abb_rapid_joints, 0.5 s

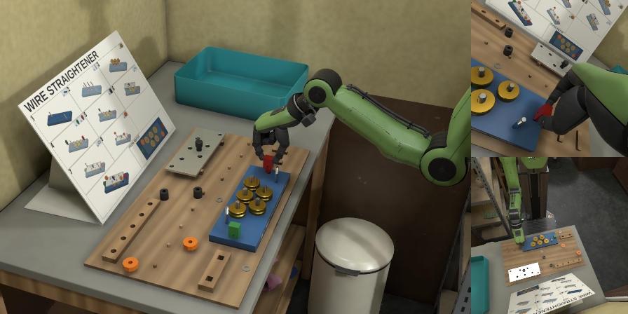R joints 12 -1 103 -77 -3, 542 -144 70, 1 -1 -100, 100 5 1, 8, tips 16 30 124, 16 62 126, 7 45 63, -10 43 56. Torso joints 757. Base. Camera 126 896 808, 36 -75 -55, -89 -45 2
MoveAbsJ [11.5,-1.4,103.2,-77.4,-3.0], vmax, fine, tool0;
g_MoveTo 8.1;
Set_thumb [16.2,30.4,123.8];
Set_index [16.2,62.2,125.7];
Set_middle [6.5,44.7,62.6];
Set_ring [-10.0,43.2,56.1];
Set_torso [757.0];
Set_base [0.0,0.0,0.0];

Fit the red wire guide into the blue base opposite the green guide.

MoveAbsJ [11.3,-1.3,102.6,-76.6,-3.0], vmax, fine, tool0;
g_MoveTo 0.0;
Set_thumb [17.4,42.2,120.2];
Set_index [17.8,49.6,121.9];
Set_middle [6.5,44.8,62.6];
Set_ring [-10.0,43.3,56.1];
